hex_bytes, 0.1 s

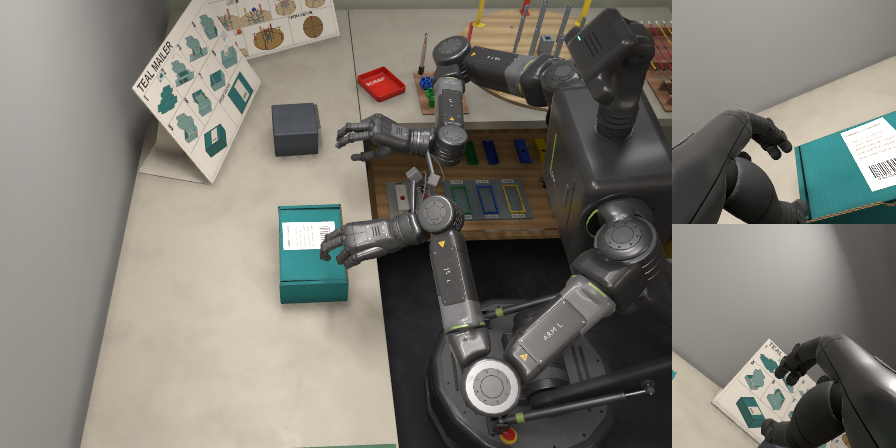R 52 1001 1104, -82 55 16, -57 -82 -7, 45, tips 15 17 125, 24 76 126, 6 77 125, -10 40 66, -21 39 60. L 37 1016 818, -37 91 17, 92 33 21, 52, tips 15 -13 124, 24 -79 125, 6 -80 125, -10 -40 66, -22 -39 60. Base. Camera 1922, 2 75 66, 100 -2 0

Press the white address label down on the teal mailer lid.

80080080080080080088680080080080080080080080080080080080080080080070080B79580080080078C800800800800800800800800800800800800800800800800800800
